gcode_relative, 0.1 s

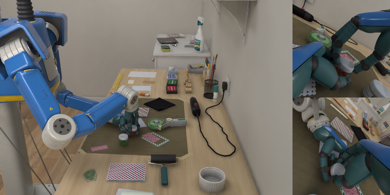R 475 -67 45, 0 0 -100, 27 96 0, 33, tips 15 23 124, 21 70 125, 4 72 126. L 480 -74 14, 26 -91 -32, -96 -27 0, 12, tips 16 -28 124, 15 -66 125, 6 -44 65. Base. Camera 489 -1284 693, 4 92 -38, 100 -4 0

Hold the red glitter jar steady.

T1 G91 G1 X0.0 Y0.0 Z0.0 A0.0 B0.0 C1.0 S17.7
T2 G91 G1 X0.2 Y-1.4 Z-0.2 A0.0 B0.0 C0.0 S0.0
